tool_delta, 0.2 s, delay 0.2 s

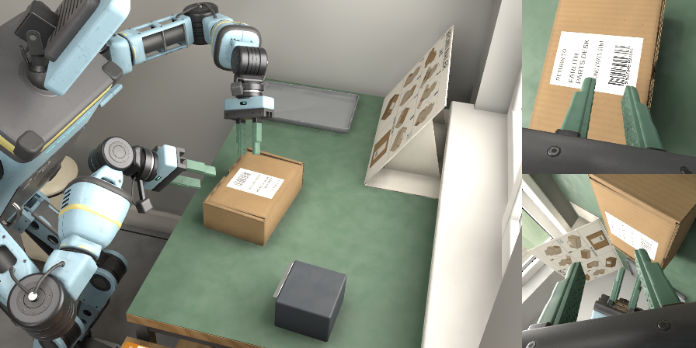R -109 877 1096, 81 49 34, -58 77 26, 50. L -12 919 1255, 1 77 -63, -85 34 40, 28. Base. Camera 1046, 1 62 78, 100 -2 0

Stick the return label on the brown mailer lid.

R500500500500500500500 L445471421499500501523 B500500500
